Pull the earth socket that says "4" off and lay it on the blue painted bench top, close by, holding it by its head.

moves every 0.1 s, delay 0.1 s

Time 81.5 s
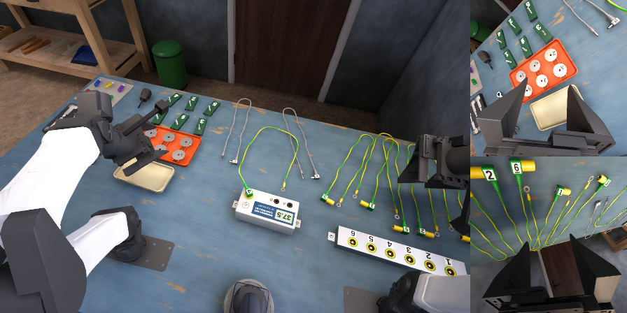C552 R606627331481582554403475503075 L448629364521581554545541421075

hold
L503500499499501501500
L507500497498504502495
L513499494496507504500
L520497492494511507496
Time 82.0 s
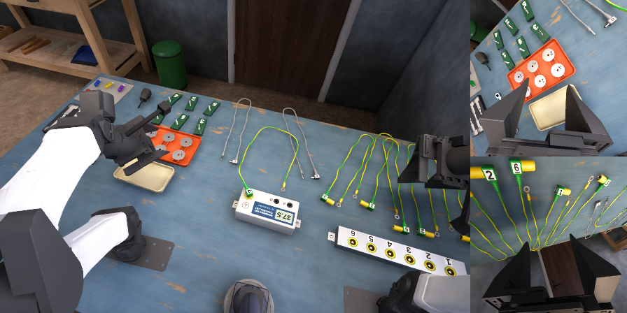C552 R606627331481582554403475503075 L451630363522584550540539417070

L525497490494515509500
L526497489493516510497
L526497487493516511500
L526496488494517511496
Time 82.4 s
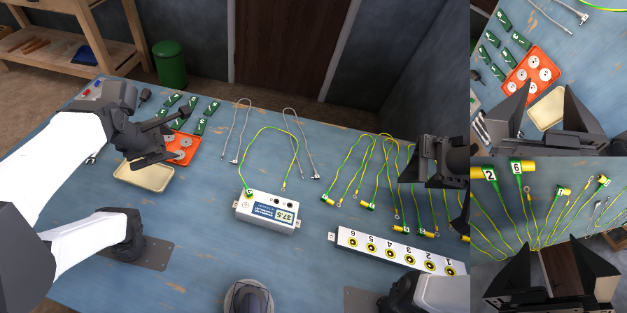C552 R606627331481582554403475503075 L460629359521590539520535409063

L526496488495517511500
L526496488495517512497
L526496487496517513500
L525496486497517513496
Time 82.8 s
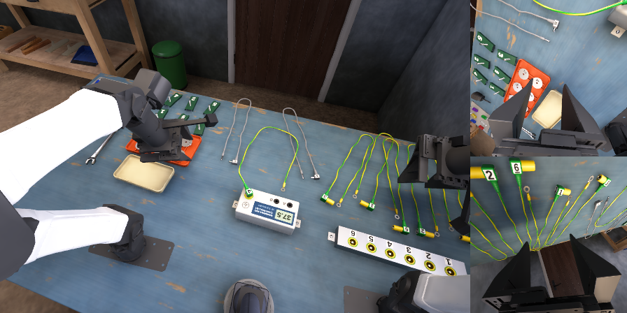C552 R606627331481582554403475503075 L470628354515595528493529405056

L524497485498516512500
L523497484499516512497
L524498484499516512500
L524498485500517512497
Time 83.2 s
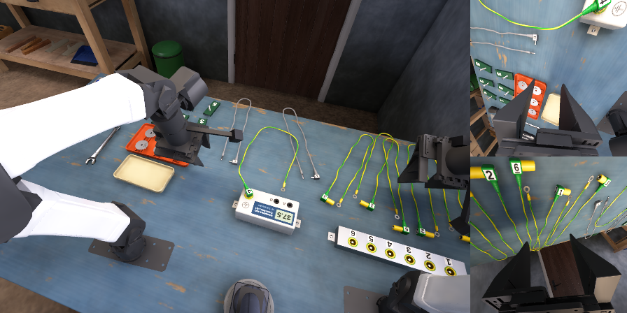C552 R606627331481582554403475503075 L480627346504597523463523410049

L525499486501516512500
L525499484501516512497
L526500483502517512500
L525501483503518512500
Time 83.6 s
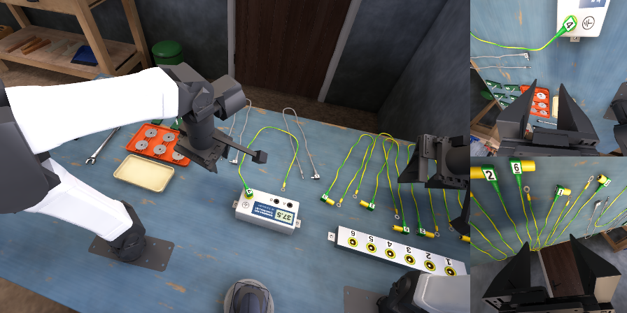C552 R606627331481582554403475503075 L490627340494597524440516421043

L523502483503517511500
L521502482503517511500
L521503481504518511500
L522504481505519511500
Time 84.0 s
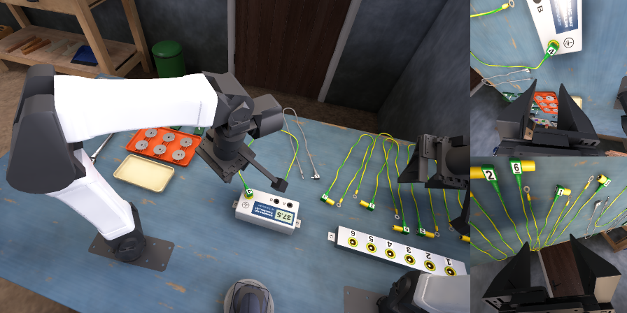C552 R606627331481582554403475503075 L499628333487594531422509438043

L522505482505518511500
L521505483506517510500
L517505486505515508500
L512504490504511506500
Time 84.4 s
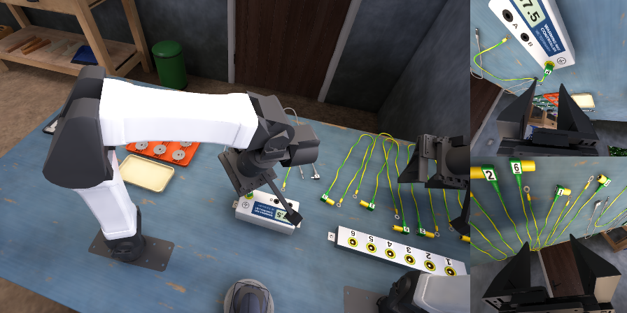C552 R606627331481582554403475503075 L506630326483590541410502457043

L508502495502507504500
hold
hold
hold
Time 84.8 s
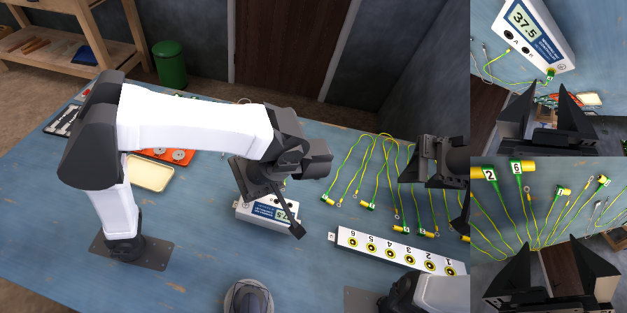C552 R606627331481582554403475503075 L508631325483589543407501462043

L499504503
L497509505500502502500
L494517507499502503500
L491521510499502504500
L491521511
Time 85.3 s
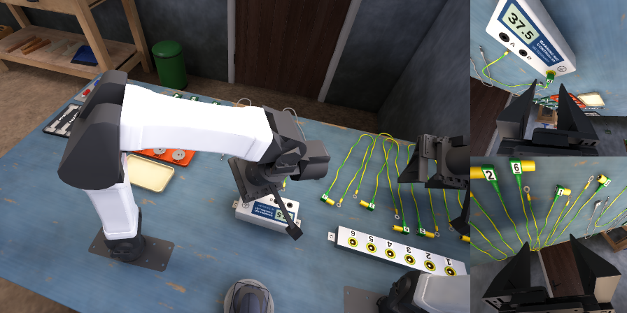C552 R606627331481582554403475503075 L507635327482589542407499464043

L493519509499501503500
L495515508
L496512506
L496509504
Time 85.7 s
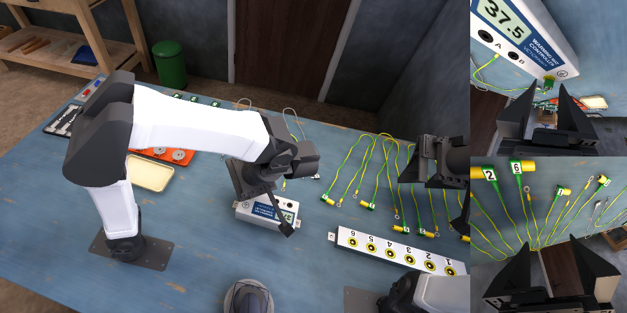C552 R606627331481582554403475503075 L505640330481589542407497465043

L497506502
hold
L498503501500501501460
L498503501500501501460
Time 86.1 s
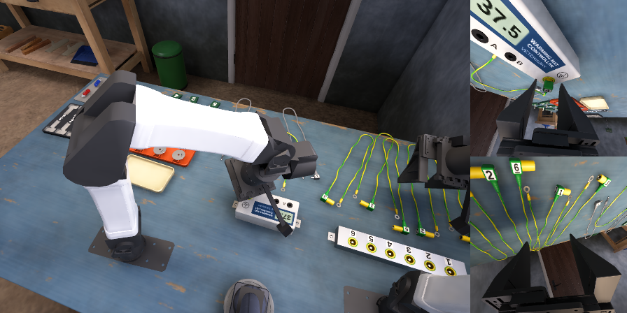C552 R606627331481582554403475503075 L505641330481589542406497465043

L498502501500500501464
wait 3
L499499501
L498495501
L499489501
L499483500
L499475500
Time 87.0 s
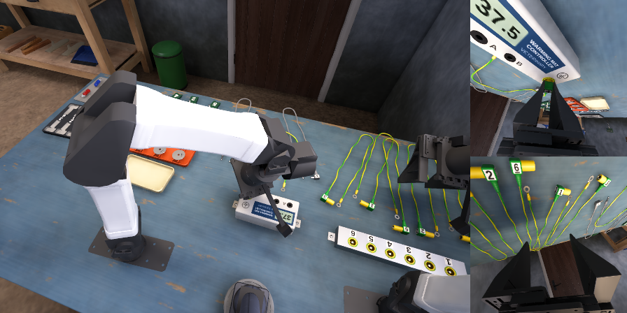C552 R606627331481582554403475503075 L505641330481589542406496465015

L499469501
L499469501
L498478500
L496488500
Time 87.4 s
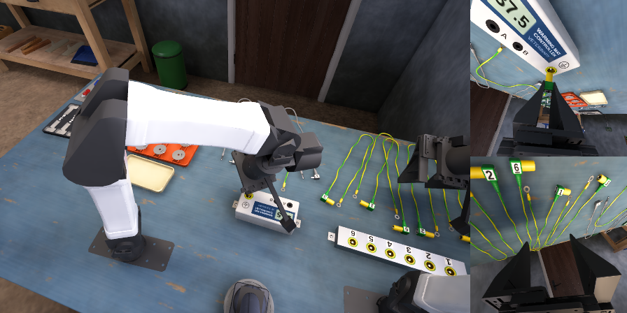C552 R606627331481582554403475503075 L505633330481589542406496465016

hold
hold
hold
L498495502500501497500
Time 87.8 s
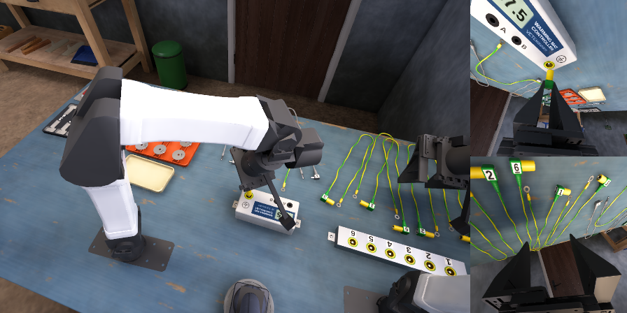C552 R606627331481582554403475503075 L504632330480589541407495465015

L495494504500502494500
L488495506500504489500
L482497507499505486500
L478500508498506484500
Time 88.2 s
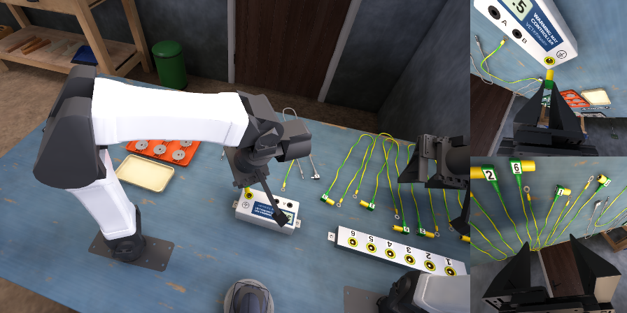C552 R606627331481582554403475503075 L501631332493591541405507469015

L479502508498507482500
L481507507498507482500
L484512507499507482500
L486518506499507483500
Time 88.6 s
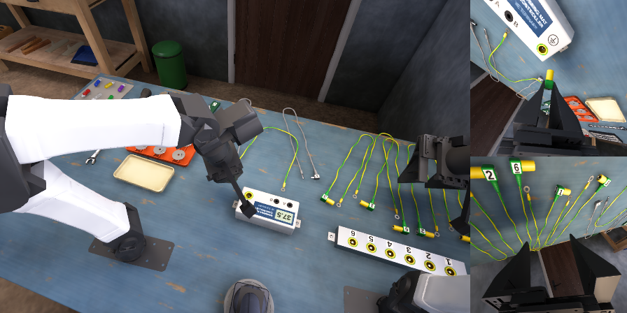C552 R606627331481582554403475503075 L494633335518591538407528476015

L489521505499507483500
L493525505499507484500
L496527504500506485500
L498526502500505488500
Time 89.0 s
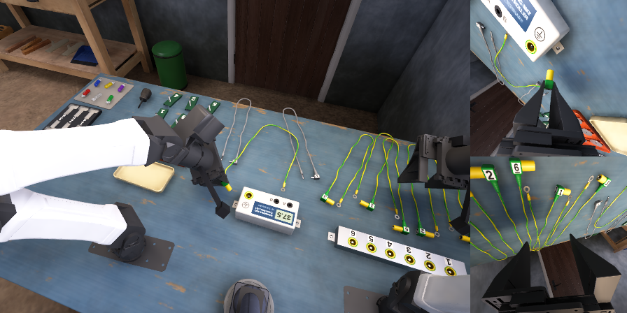C552 R606627331481582554403475503075 L491643337540585535413547483015

L498521499500503491500
L500515499500502494500
L500512499
L500509500
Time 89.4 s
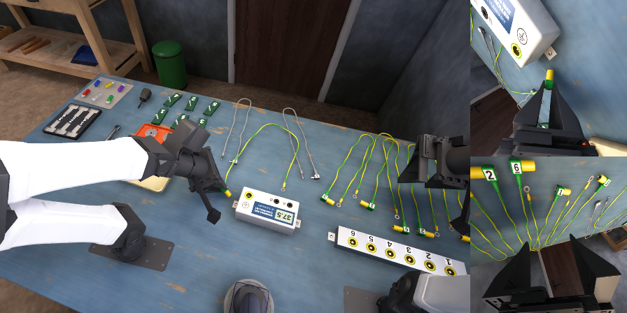C552 R606627331481582554403475503075 L490649337548581533417554485015

L499508500
L499506500
hold
hold
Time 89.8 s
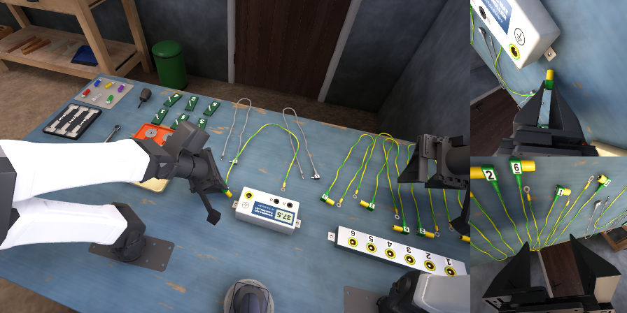C552 R606627331481582554403475503075 L491650338548581533418555485015

L498503499499500501511
L497500498499500501524
L497499498
L499498500
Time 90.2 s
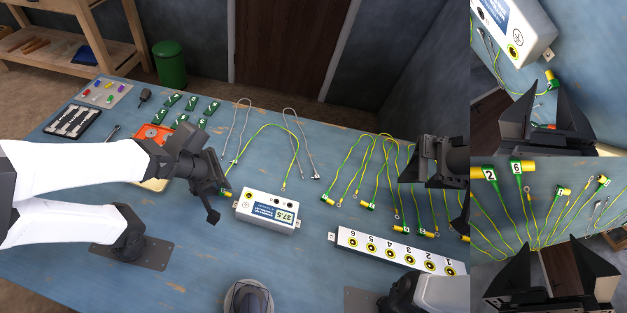C552 R606627331481582554403475503075 L490650337547582532417554485039

hold
L501496502
L499493501
L496487499501500500509
L494477496
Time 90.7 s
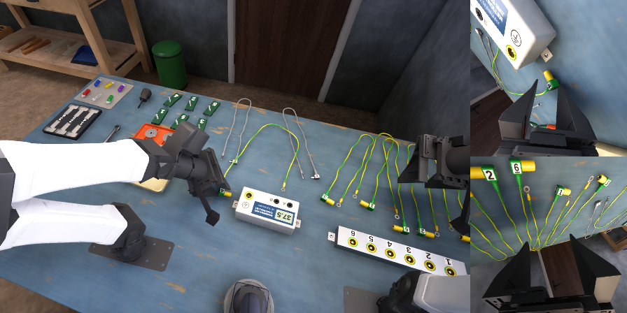C552 R606627331481582554403475503075 L489650336547582532417554484039

L492468495501501499523
L493459496
L494453497501500500509
L497457498
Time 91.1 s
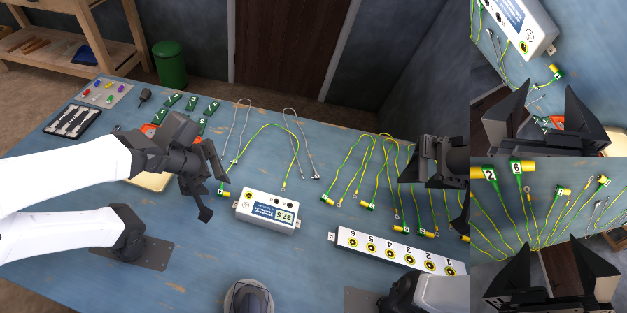C552 R606627331481582554403475503075 L487640335548582532417554485066

L498466500
L499481500
hold
hold
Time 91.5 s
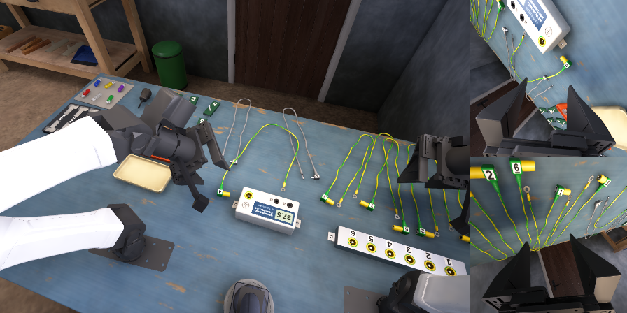C552 R606627331481582554403475503075 L486627334547582533417554485075

hold
hold
hold
hold
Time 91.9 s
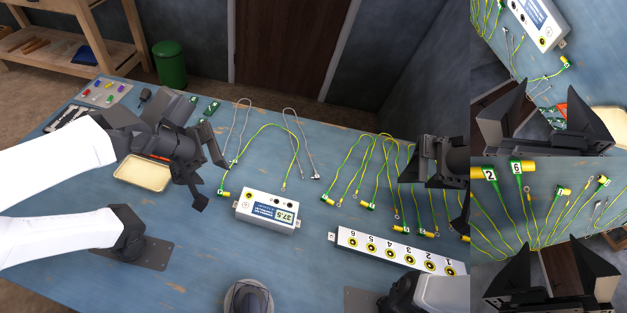C552 R606627331481582554403475503075 L486627334547582533417554485075

hold
hold
hold
hold
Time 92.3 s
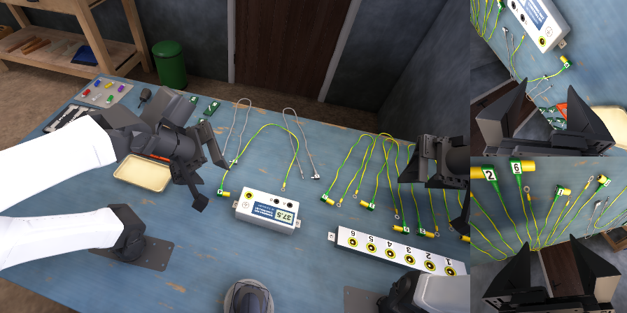C552 R606627331481582554403475503075 L486627334547582533417554485075

done
